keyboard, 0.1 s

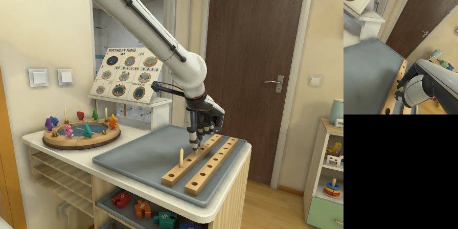R 98 259 650, 2 100 4, 51 -5 86, 0, tips 21 52 176, 23 79 179, 9 62 105, -14 57 93, -30 55 84. Base. Camera 326, 1 24 97, 100 -4 0

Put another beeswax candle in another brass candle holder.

> r4
